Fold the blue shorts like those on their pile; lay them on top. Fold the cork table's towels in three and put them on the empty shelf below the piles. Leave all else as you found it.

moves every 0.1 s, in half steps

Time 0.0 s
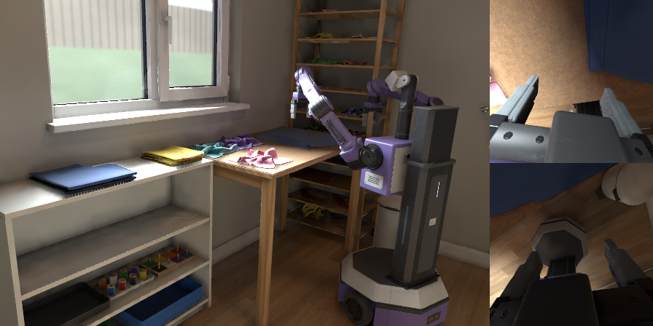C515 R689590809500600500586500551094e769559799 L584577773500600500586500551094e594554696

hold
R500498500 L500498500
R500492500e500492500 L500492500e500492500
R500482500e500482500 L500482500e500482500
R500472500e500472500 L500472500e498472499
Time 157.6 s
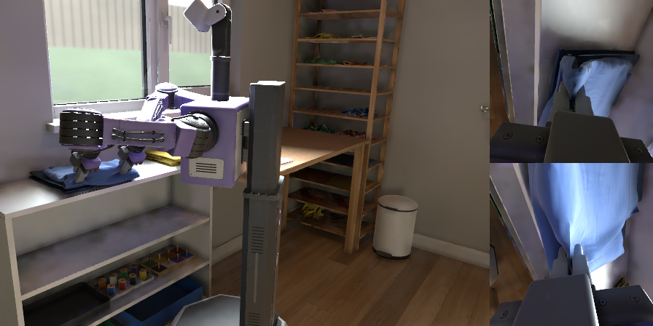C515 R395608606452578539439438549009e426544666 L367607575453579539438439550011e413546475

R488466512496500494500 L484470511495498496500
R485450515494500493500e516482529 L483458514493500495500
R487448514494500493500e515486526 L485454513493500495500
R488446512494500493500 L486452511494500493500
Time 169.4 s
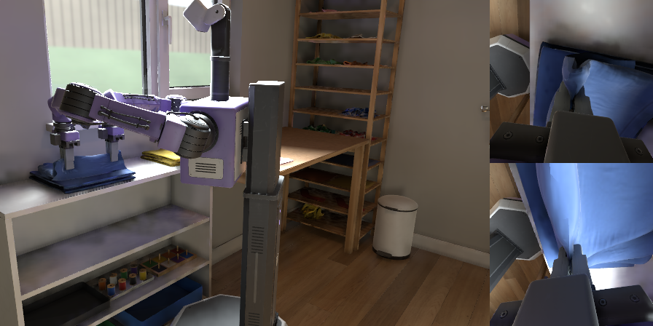C515 R384601615500600500422500562009e434556683 L356601584500600500422500562010e400535513

R503500499500500500517 L503500499500500500516
R503500497500500500532 L503500497500500500531
R503500497 L503500497
R504498495500500500515 L503500497500500500515
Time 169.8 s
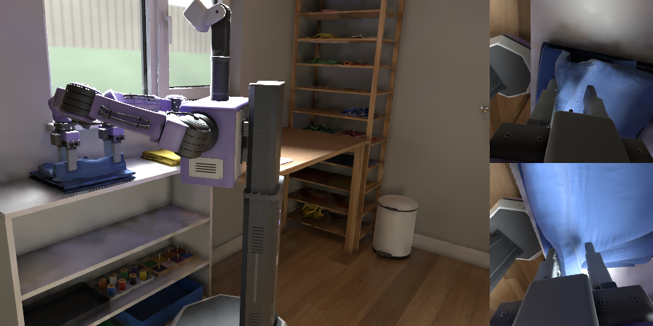C515 R385601615500600500422500563041e434556683 L356601583500600500422500562041e400535512

L503500497
R506496496 L506496496
R506484496501500503500 L507484494503500503500
R507470494504500506500 L509470495504500506500
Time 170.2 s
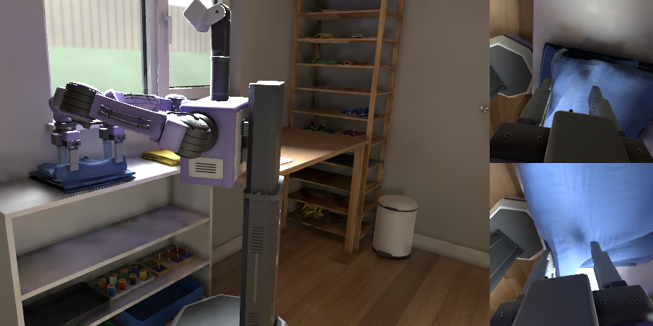C515 R386600614500600500422500562056e434555683 L357601583499600500422499562056e400534511

R508460492508500508500 L508460492506500507500
R510458491508500508500 L510458493508500508500
R510458493508500508500e501470494 L508458492508500508500e511486470
R510458493507500510500e501472494 L510456491507500510500e512488468
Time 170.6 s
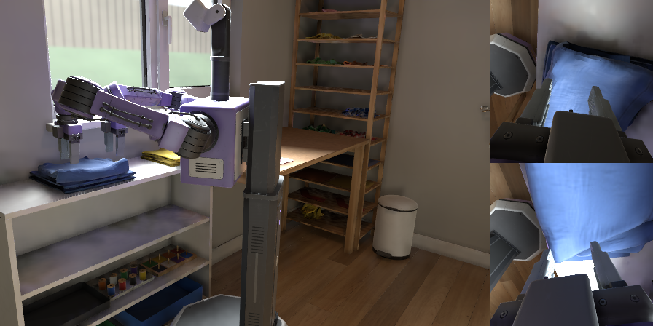C515 R387593613494600505422493562056e434549682 L359593581494600505422492562056e403530506

R523454482509500510500e500460489 L523454482507500510500
R537450471509500510500e499450482 L537450471509500510500
R548446462510500511500e501442478 L548446462510500511500
R549446458510500511500e501442474 L549444458510500511500
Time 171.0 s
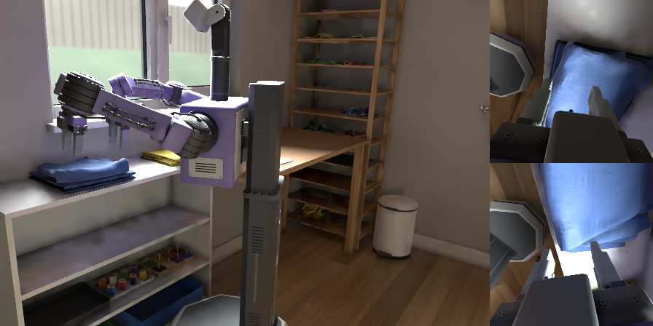C515 R393584608487599510423484562056e434540679 L364584577487599510423483561056e407527495

R549446458510500511500 L550446461510500511500
R547450464510500511500 L547450464510500511500
R532466477 L533468475
R516484489503500503500 L515484487
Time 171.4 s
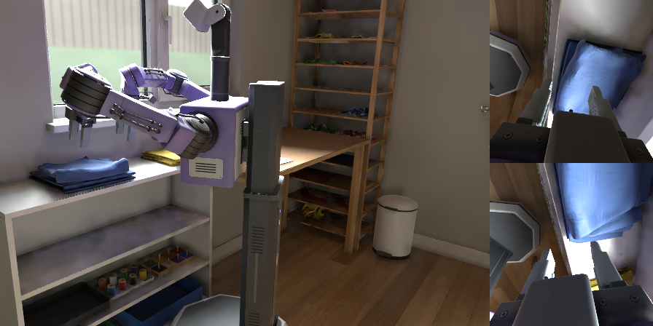C515 R402575602480597516425474560056e435529674 L373575570479596517425474560056e415525483

R501498498 L501498498
L497502503498500499500
hold
R500502500500500500489 L500502500500500500489
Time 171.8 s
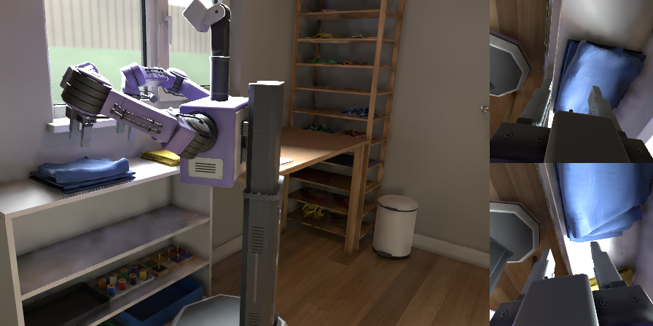C515 R402574602480597516425474560056e435529673 L373575570480597516424474560056e415525483

R489518506 L487518505
R472536514500500500483e489536510 L471536511500500500483
R461548520e486548511 L459548514
R460550522500500500489e488550512 L458550516500500500489
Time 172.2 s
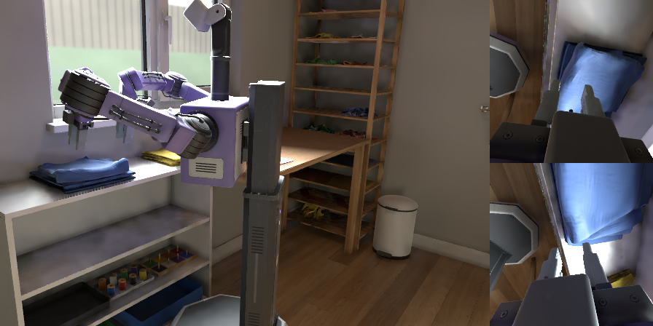C515 R398580603480597516425474560034e433534674 L369580571480597516424474560034e413527485

R462550521 L459550514
R463550519500500500489 L461548513502500501489e476528520
R462550521 L460550515
R463550519 L461550513
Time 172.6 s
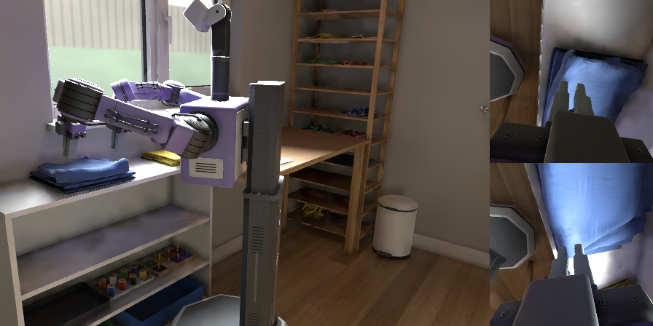C515 R390589607481597516425475560012e431542676 L361589574480597516424474560012e408532489

R477546512 L474546508
R492540503e497530503 L493540501
R503536497e497530503 L504536495499500502500
R504536495 L509536495
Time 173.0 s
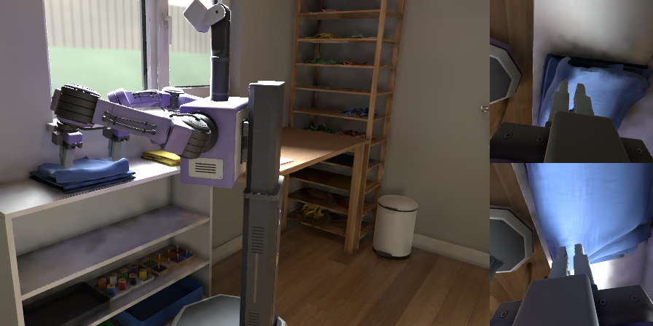C515 R388597608480597516424475560012e431548677 L358597575480597516424474560012e406535491

R503536497 L506536496
R503538497 L506538496e496520494
R503536497 L504538495
R503534497 L504534495
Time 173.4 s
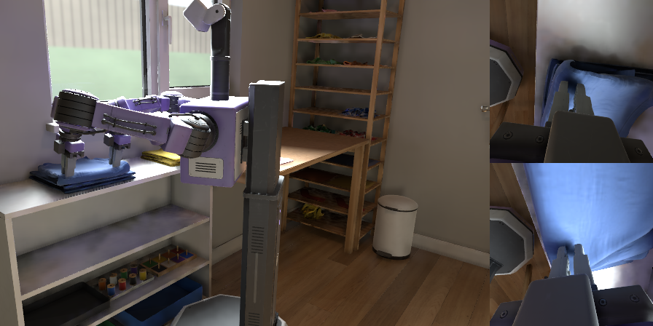C515 R388604608480597516425475561012e430552677 L359604574479597516424474560012e406538490

R503524499 L503524497
hold
R500502500
hold
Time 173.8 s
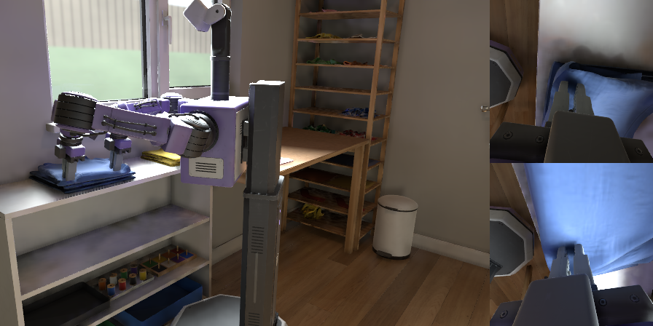C515 R389607608480597516425475560012e430554677 L360607574479597516424474560012e405539490

hold
R503478499e502490501 L503478499
R505454498e502478501 L508454497
R509438495 L511438496
R511434496 L511434496
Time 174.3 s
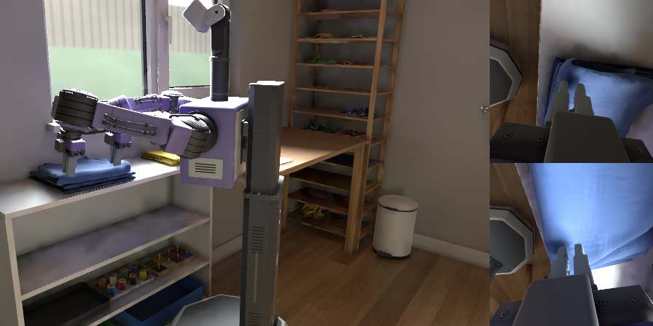C515 R389600607480597516425475560012e430550677 L361600573479596516425474560012e407536489

R511436496 L511438496e511478494
R511436496 L511436496e512482492
R521436487 L522434490
R535434480e508450488 L535434485
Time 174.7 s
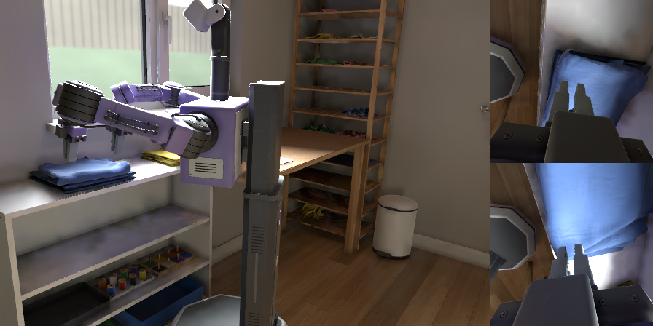C515 R392589606480597516425475560012e432541676 L363589572479597516424474560012e409532487

R546432475e510446487 L546432481
R549432474e511446485 L547432477
R547434473 L545432476
R544438474500500500500 L542438479
